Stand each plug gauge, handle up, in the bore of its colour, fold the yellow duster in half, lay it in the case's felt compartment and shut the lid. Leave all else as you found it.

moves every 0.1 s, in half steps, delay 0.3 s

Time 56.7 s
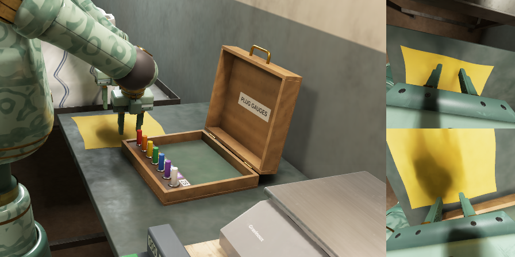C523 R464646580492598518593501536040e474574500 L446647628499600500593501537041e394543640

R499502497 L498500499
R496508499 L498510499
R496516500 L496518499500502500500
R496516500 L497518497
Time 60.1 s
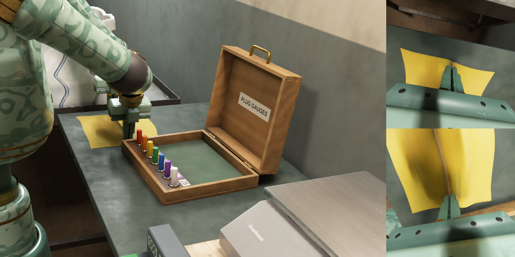C523 R463649580493598518593500536003e472575501 L445650627500600500593500536003e395545639

R501400498 L501400498501500498500
R508400495501498496500 L507398494501498496500
R518404487503498493500e537452486 L515400484505496493500e480456503
R537414475504498491500e540458472 L532412471505496491500
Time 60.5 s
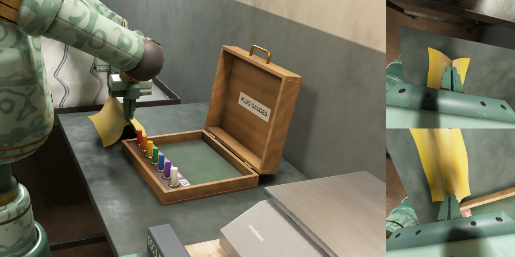C523 R464630580493598519593500536003e480567499 L446631627500600500593500536002e388537642

R557428462504496489500 L552428460504498489500
R574454451504496489500 L568452449504498489500
R584476446505496487500 L577472443507496488500
R588490443505496487500 L582488441507496488500
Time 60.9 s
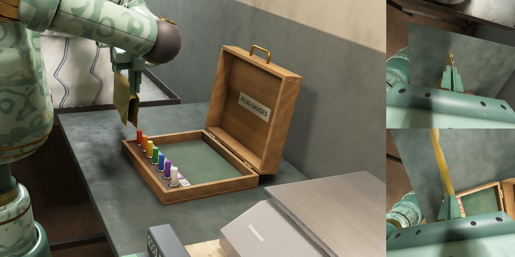C523 R470610576499598522593493537003e489557496 L451611623506600503592493538002e384528643

R586498441505496487500 L581498439506496485500
R586502441505496487500 L581502439506496485500
R588502441505496487500 L581502439506496485500
R588500441505496487500 L583500439506496485500e580500457
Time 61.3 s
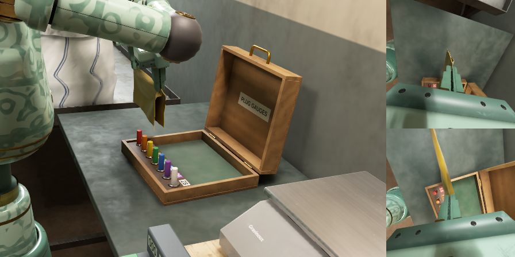C523 R490605562509596526590481540003e500550477 L470606609516598508590482540002e403525638

R586500441505498487500 L583500439505496487500e581500449
R586500441504498489500 L583500439505498487500
R586502441504498491500 L582502441504498489500
R584504442502498494500e498504444 L584506442503498493500
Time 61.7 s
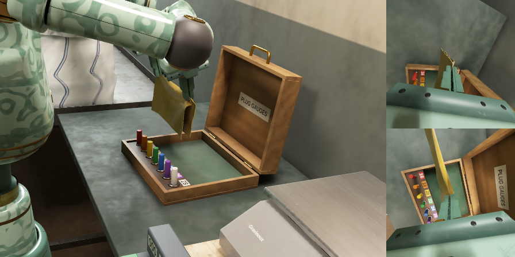C523 R510606550517594531586471541003e503549460 L488606595525596513586472542002e422525629

R583510444 L583510444
R576530452 L577530454
R565548464 L567548465
R543554482 L543554482
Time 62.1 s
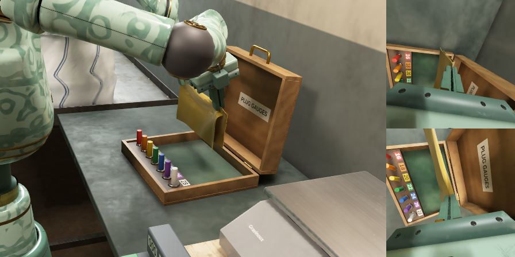C523 R527607538521592533584466542003e503549450 L505607583530594515584467542002e433527619

R521546495 L520548497
R504526500 L507528503
L500510504
hold
